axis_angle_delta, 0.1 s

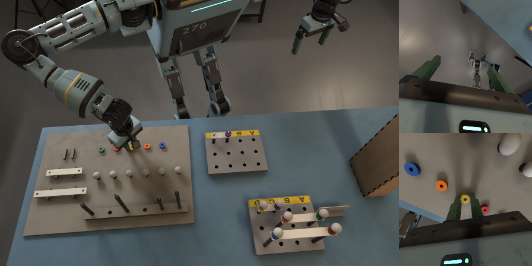R 322 -412 22, 0 0 -100, 41 -91 0, 21. L 332 300 229, 0 0 -100, 0 -100 0, 110. Base. Camera 881 -406 923, -47 23 -85, 44 90 0

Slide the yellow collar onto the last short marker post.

right position: 0.0 0.0 0.6; gripper: 0.0
left position: 0.0 0.0 0.0
base: 0.0 0.0 0.0
